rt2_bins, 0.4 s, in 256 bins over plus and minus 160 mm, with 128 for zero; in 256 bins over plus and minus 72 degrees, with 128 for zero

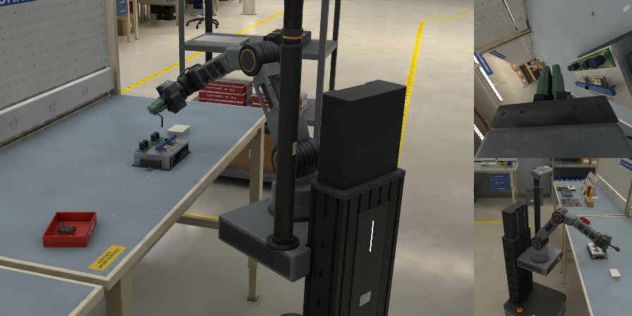R 564 158 145, 8 90 -44, -12 -43 -90, 4. Base. Camera -1056 1196 700, 71 -61 -35, -65 -76 1

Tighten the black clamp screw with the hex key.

0 125 130 106 122 130 138 255 128 128 128
